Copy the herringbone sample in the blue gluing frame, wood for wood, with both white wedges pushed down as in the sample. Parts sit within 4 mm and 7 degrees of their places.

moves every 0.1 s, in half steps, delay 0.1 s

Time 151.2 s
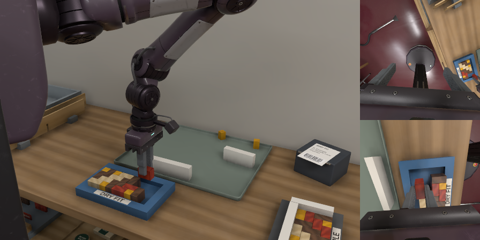C524 R477635466500600500454500411020e525513440 L356556452500600500585500552110e333454381

hold
hold
hold
hold
R500500500
hold
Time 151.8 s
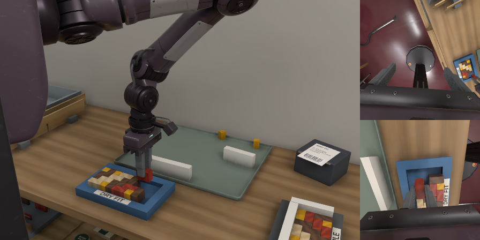C524 R476635465500600500454500411020e525513440 L356556452500600500585500552110e333454381

hold
R500516497
R500532497
R500536497
R500534497
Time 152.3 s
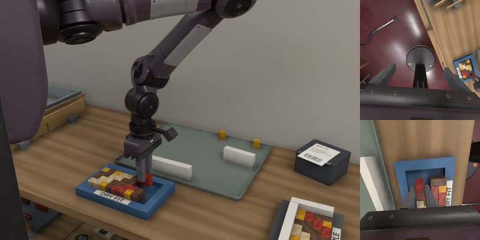C524 R477640465500600500454500411020e524515443 L356556452500600500585500552110e333454381

R496526499
R493514500
R494506498
hold
hold
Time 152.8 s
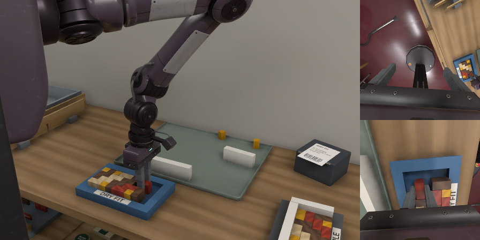C524 R476645466500600500454500411020e522518449 L356556452500600500585500552110e333454381

hold
R497498498500500500510
R497498498500500500505
hold
hold
hold
